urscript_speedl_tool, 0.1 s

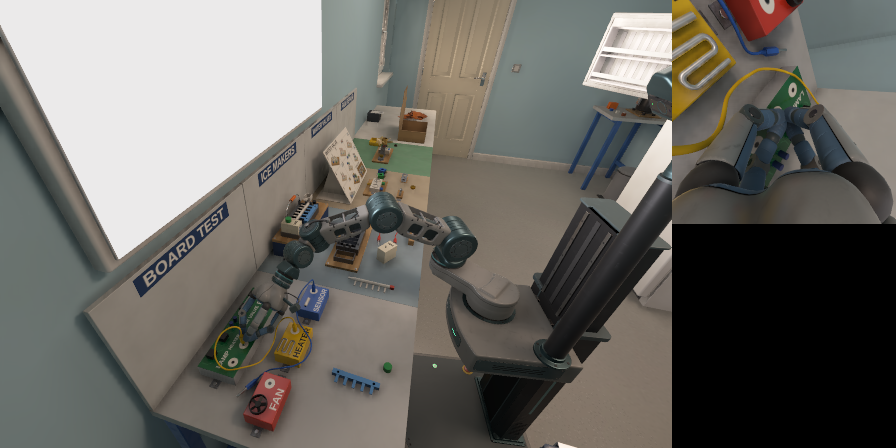R -230 752 536, -50 62 -60, -86 -45 25, 3, tips 0 -9 157, 11 0 160, 0 14 159, -7 0 158. Base. Camera 824, 1 57 82, 100 -2 0

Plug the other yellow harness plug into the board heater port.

speedl(in_tool([0.004, 0.003, -0.009, 0.27, -0.33, 0.03]), a=5)
rq_move(255)
set_thumb([0.000, -0.251, 0.110])
set_index([0.320, 0.000, 0.190])
set_middle([0.000, 0.311, 0.190])
set_ring([-0.330, 0.000, 0.190])
set_base([0.000, 0.000, 0.00])
